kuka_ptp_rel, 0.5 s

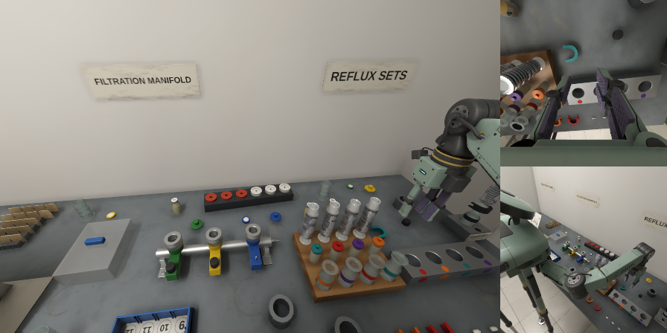R joints 94 106 -79 76 -75 105 -9, 559 -463 983, -1 2 -100, -9 -100 -1, 41. Torso joints 604. Base. Camera 245 -8 1353, 83 -7 -55, -8 -100 0

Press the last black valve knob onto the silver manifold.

PTP_REL {A1 -11.87, A2 -4.32, A3 -6.39, A4 -21.60, A5 -6.11, A6 -3.68, A7 -11.78}
